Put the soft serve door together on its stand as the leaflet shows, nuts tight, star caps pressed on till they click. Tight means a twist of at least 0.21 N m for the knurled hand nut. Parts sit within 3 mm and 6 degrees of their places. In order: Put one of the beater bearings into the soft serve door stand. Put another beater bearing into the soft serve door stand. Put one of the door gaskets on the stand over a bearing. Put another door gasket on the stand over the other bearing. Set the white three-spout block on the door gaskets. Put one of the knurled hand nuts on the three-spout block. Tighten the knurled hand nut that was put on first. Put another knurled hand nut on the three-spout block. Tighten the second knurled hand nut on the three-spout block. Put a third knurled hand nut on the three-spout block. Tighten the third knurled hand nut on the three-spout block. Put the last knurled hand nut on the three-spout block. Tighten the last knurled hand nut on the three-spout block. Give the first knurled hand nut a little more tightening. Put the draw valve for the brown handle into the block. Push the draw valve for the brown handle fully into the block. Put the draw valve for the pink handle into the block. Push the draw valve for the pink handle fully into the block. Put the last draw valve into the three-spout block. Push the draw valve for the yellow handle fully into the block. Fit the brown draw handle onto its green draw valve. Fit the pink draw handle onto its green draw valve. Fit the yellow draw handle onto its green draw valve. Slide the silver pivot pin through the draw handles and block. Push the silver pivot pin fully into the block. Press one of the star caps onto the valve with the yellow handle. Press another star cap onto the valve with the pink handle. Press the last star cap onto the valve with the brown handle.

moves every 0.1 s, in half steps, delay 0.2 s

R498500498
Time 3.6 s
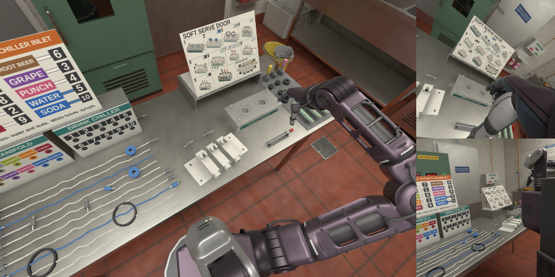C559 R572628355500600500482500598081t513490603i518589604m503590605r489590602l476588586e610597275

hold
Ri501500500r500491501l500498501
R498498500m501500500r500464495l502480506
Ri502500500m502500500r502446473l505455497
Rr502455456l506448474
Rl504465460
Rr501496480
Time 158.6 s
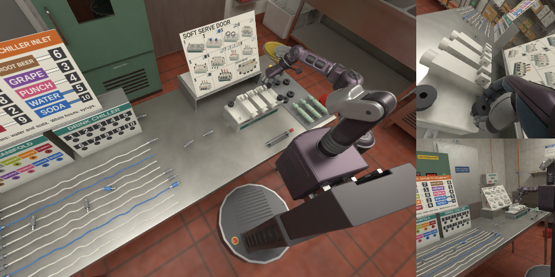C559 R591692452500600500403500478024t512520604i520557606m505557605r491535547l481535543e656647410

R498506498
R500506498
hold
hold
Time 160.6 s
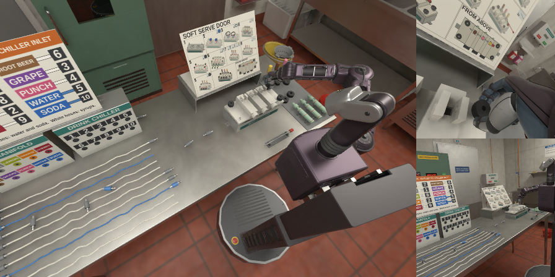C559 R591694452499600500486500599027t511518604i520557606m506558605r491536547l481535542e659638408

R498500496500500500500t501496500i500507500r500499503
Ri500504500r500498506l501498505
Rr500500503l501499502
Rm499500500r500501503
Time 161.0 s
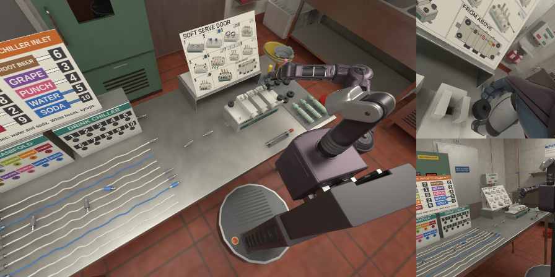C559 R591694452500600500486500599040t512513604i520566606m506565605r491535550l481534545e659638408

R498498498500496500500r500500502l500500501
R498498498500470500500r500500502
R500498498500440500500
R500498498500424500500r500500501l500500501
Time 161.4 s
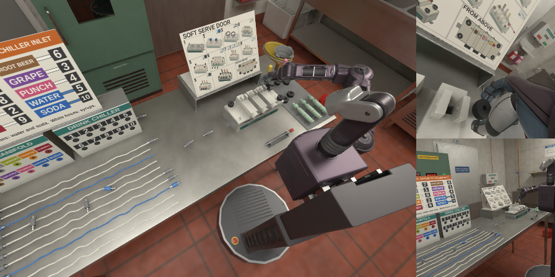C559 R591694452500600500483500599041t512513604i520566606m505566605r491535554l482533547e659638408

R500498498500418500500r500499501l500500501e533502485
R498500498500418500500l500500501
R498498498500424502500l501500501
R498498498500452502500l501500501
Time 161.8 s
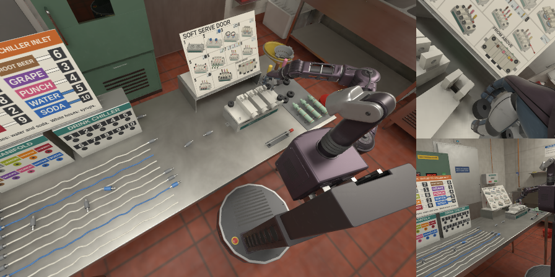C559 R591694451501600500437501577041t512513604i520566606m505566605r491534555l482533549e665639405

hold
hold
hold
R490498505502498500500
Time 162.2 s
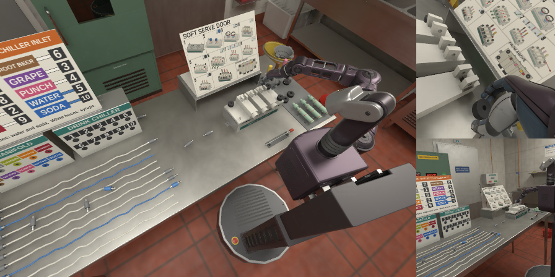C559 R591694452500600500418500557041t512513604i520566606m505566605r491534555l482533550e667641405

R479498508
R472498500
R469498490e483494507
R465498493t502505500e475490510
R464498505t503508500
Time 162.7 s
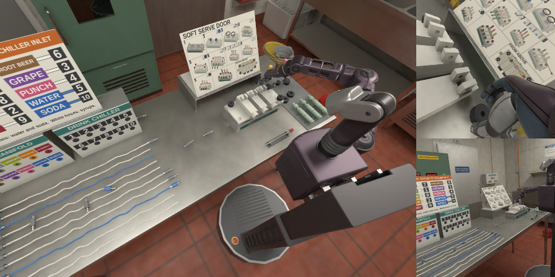C559 R588694453500600500417500556045t511508604i520566606m505566605r491534555l482533550e664641406

R470498520t502511500
R482500530t499513500
R499500532t496513499
R515502531t493508499
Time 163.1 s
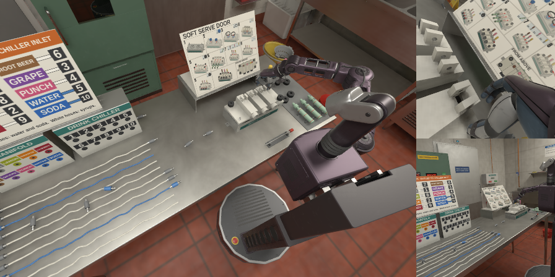C559 R582693453500600500417500556047t517507605i520566606m505566605r491534555l482533550e659640408

R528502522t492503499
R535502507500500500500t493498500
R533502491t494494501
R528502478t496491501
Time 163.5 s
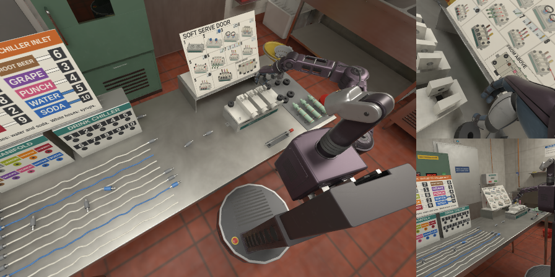C559 R583694459500600500417500556031t515523603i520566606m505566605r491534555l482533550e658641409

R515500467t499488502
R501500462t502487501
R485500465t506489501
R472500472t509493501
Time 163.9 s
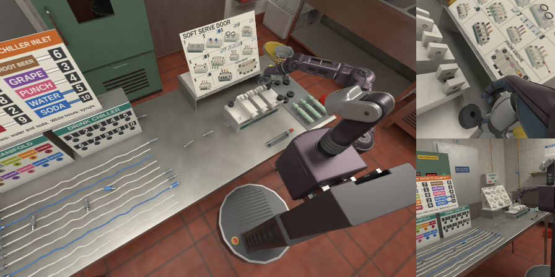C559 R589694457500600500417499556034t505520603i520566606m505566605r491534555l482533550e663641407

R465498487t511498501
R464498503t511504501
R471500518t508508501e473498510
R482500528t504511500e473496510
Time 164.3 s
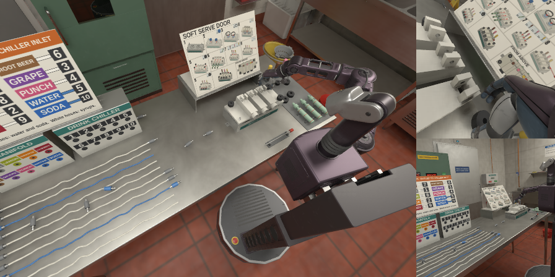C559 R585694452500600500417500556051t509503604i520566606m505566605r491534555l482533550e662641407

R499500532t499513500
R513500531t497512500
R528502522t492508500
R537502509t490503500
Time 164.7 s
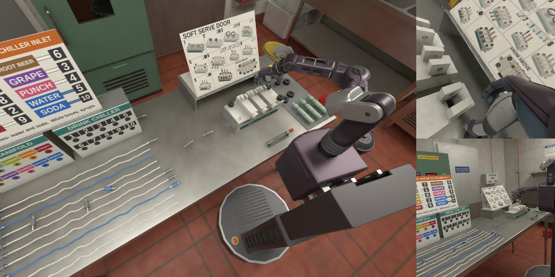C559 R581694456500600500417500556044t523510604i520566606m505566605r491534555l482533550e657640409

R538504493t489497500
R530504480t490490501
R517504467t493485502
R503504460t498481502
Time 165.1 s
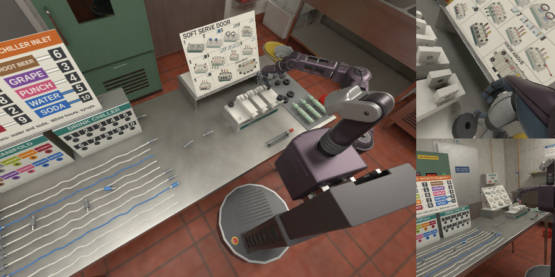C559 R586693459499600500417499556026t515528602i520566606m505566605r491534555l482533550e660641408

R487502463t503482502
R474500470t507487501
R465498487t510494501
R464500503t511501501
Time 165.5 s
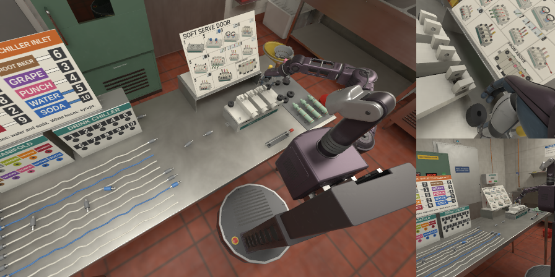C559 R589694454500600500417499556043t502511603i520566606m505566605r491534555l482533550e664641406

R471500518t510506501
R482500528t506510501
R497500532t500513500
R513500531t498515500
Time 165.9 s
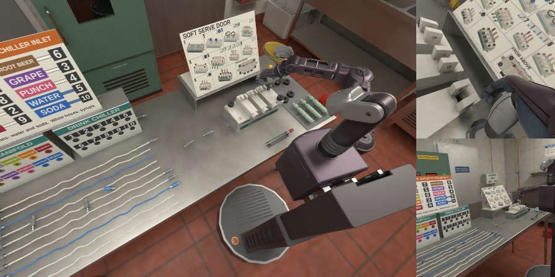C559 R583694453500600500417500556054t516500604i520566606m505566605r491534555l482533550e659641408

R526500524t494513500
R537502513t489508500
R538504495t488500501e531496487
R533506481t488492502
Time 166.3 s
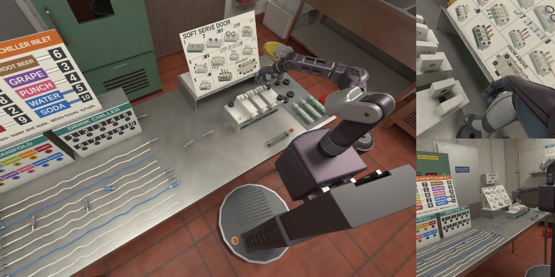C559 R583694458500600500417500556035t526518603i520566606m505566605r491534555l482533550e658642409

R520506468t486485502
R509506461t489479503
R493506462t494472504
R481506467t498469504
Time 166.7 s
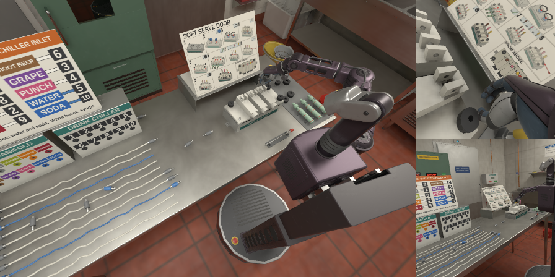C559 R588693457499600501417499556019t511534600i520566606m505566605r491534555l482533550e663641407

R470506478t505468503
R467508491t514473503
R471508508t521485503
R478504522t523499504
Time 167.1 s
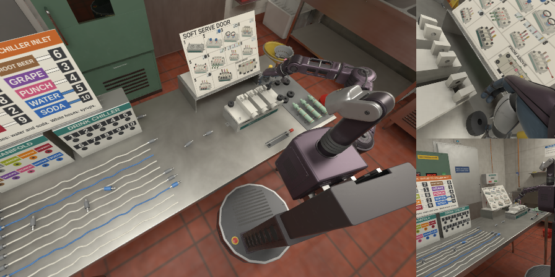C559 R586693453500600501417499556043t489511600i520566606m505566605r491534555l482533550e662640407

R490504527t525507504
R502506526t526514504
R512508519t523520502
R519508509t518525501
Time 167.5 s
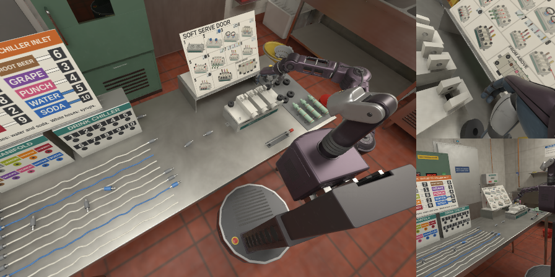C559 R584693456501600500417501556065t503488601i520566606m505566605r491534555l482533550e658641409

R518508495t512530498
R515508481t509528497e531498487
R504506472t507524497e523490490
R495506466t506520497e521494490
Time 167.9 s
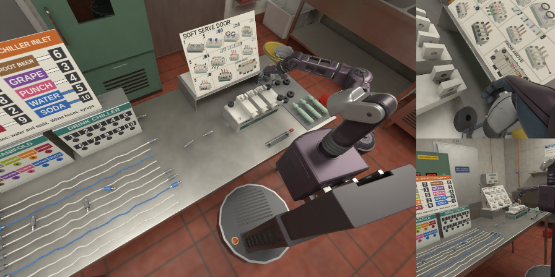C559 R588693458501600500417501555054t520499604i520566606m505566605r491534555l482533550e661642408

R498504470t504518498
R508502477
R511500487
Rt498506500
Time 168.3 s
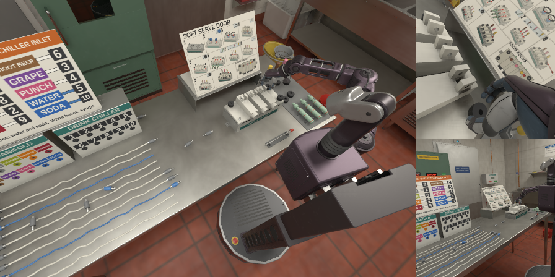C559 R589694453500600500417500555039t524515603i520566606m505566605r491534555l482533550e665641406

R500498498t496502501
Rt495499502
Rt493497502
R500500500500482500500t492497501i500498500m500498500
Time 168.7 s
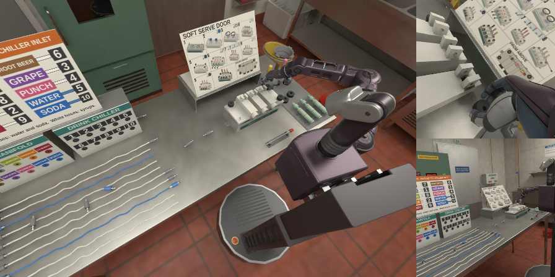C559 R591695451500600500417500556030t523523603i520566606m505566605r491534555l482533550e667641405

R502500500500448500500t490497501
R500500500500420498500t490498500
R498500500500402498500t494497500
R496500498500400500500t500506500i500492500m500493500
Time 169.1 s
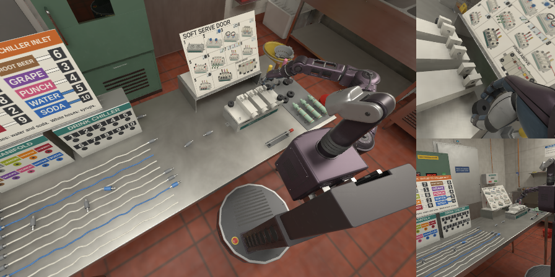C559 R591694452500600500410500543033t515519604i520565606m505564605r491534555l482533550e667642405

R498500496500430502500t503505500i500488500m500488500
R498498496500464502500i500491500
R500498496500486500500t502500500i500498500m500497500
Rt502515496i498492497m500495497r500500499
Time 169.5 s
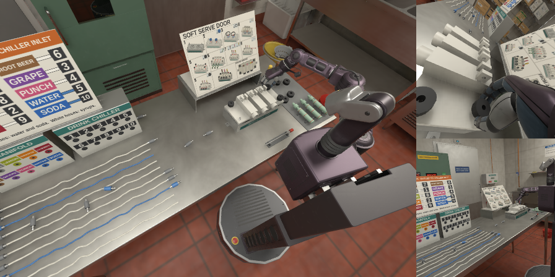C559 R591695452500600500401500484026t511520605i520558606m505559606r491534555l482533550e658648409

Rt503529490i498486495m500490495r500500497l500500498
Rt504536484i497482493m500485492
Rt504534485
R500498498502530498500t505534485i497481493m499484493r500500498l501500498e525486492
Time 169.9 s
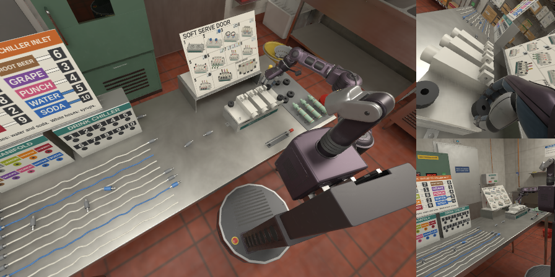C559 R591695452499600499403499478023t512521605i520557606m505556605r492534554l482533549e656649409

R500498498502576498500m499484493r500500498
R502498498502602498500r500500498l501501498
R500498498500602500500
R500500498500596502500r500500498l500500498
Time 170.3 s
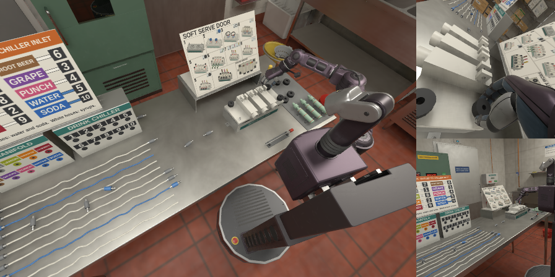C559 R591695452501600500400501500022t511522604i520557605m504556605r492534552l483533547e661646408

R500500498502594502500
R500500498502592500500
R498498498500596500500r500501498l500501499
R498498498500608500500
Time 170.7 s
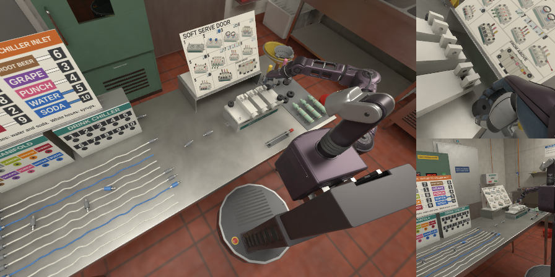C559 R591695452500600500422501563022t510522604i520557605m504556605r492534550l482533545e667640405

R498498500502596502500
R500498500502556500500
hold
R500498500r500501499l500501499
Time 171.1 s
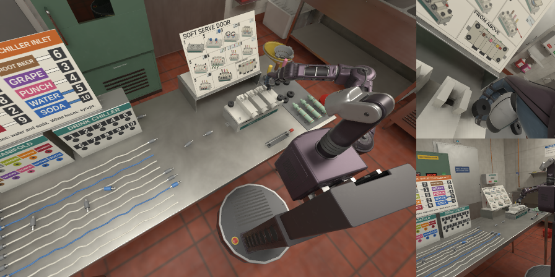C559 R591695452500600500479500598022t510522604i520557605m504556605r492534548l482534544e660638408

hold
R498498498
hold
hold
hold
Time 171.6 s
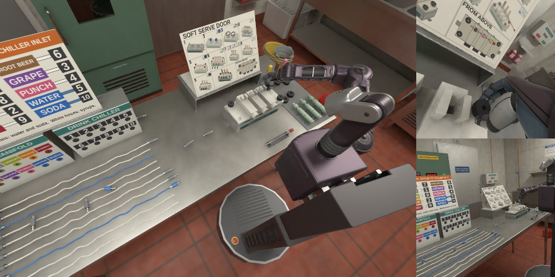C559 R591695452500600500487500599022t511522604i520557605m504556605r492535547l482535543e659638408

Rt505530488i498483494m500487494r500501500
Rt502514496i499492498m500494498
Rt500499500i500501500m500501500r500499500
Rt500497500i499503500m500503500r500499500
R500500498t500496500i500505500m500504500
Rt501492500i500508500m500508500r500500501l500499501
Rt502494500i500505500m501506500r500499505l500498504
Rt502497500r500499504l500499503
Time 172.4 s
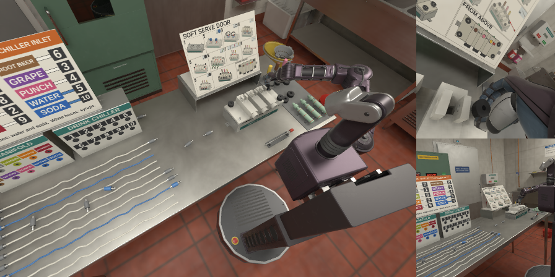C559 R591695452500600500487500599028t510519605i520560606m504559605r492535547l482535543e659638408

Rl501498503
R498498498500468500500r500500502l501498503
R498498498500424500500t500501500l501499503
R500498498500400500500e547500480
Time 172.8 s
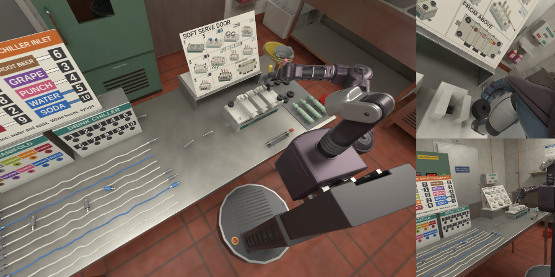C559 R591695452500600500487500599039t512514605i520565606m505564605r492534551l482534546e659638408

R502498498500396502500r500500502
R500496498500402502500l500500501
R498498500500406502500
R496498500500410502500t500502500i500497500m500498500r500500502l500500501
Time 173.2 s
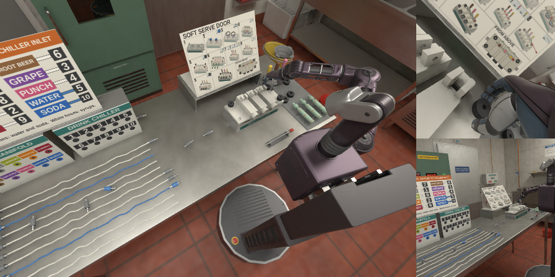C559 R591695451501600499434501575038t512514605i520565606m505565605r492534553l483532549e666639405

R498498500500402502500t500512500i500488500m500488500
R498498498500394500500i500488500
R498498496500412502500t500502500i500498500m500499500
R498500496500448502500t501510497i499496498m500498498r499500499l500501499
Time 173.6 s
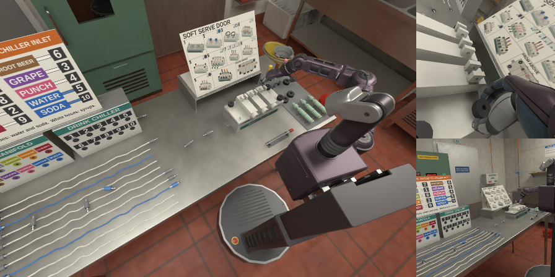C559 R591695452501600500402501521032t512517605i520561606m505562605r492534555l482532550e664645406

R500500496500478500500t502524491i498491496m500493495r500500497l500500498
Rt502527490i498488496m500490495
Rt502523492l501500498
R498496496502500500500t503525490i499487496m500490496r500500498l501500498
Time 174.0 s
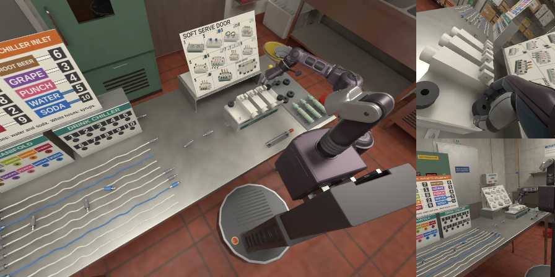C559 R591695452500600499402500479025t513521604i520559605m505558605r492534555l482533549e656649409

Rt504528488i499485495m500488495r500500498
Rr500500498l500500498
R498496496500514500500r500500498l500500498
R498498496500556498500r499500498
R498498496502594498500r499500498l500501498
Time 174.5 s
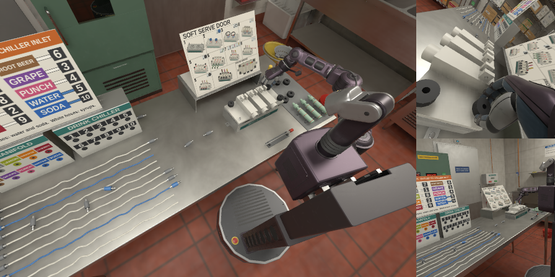C559 R591695452500600500402500478023t512522604i521558605m505558604r492534551l483533546e656649409

R500498496502606500500
R498498496502600502500e535460483
R498498496500596502500r500501499l500501499
R496498496500596500500
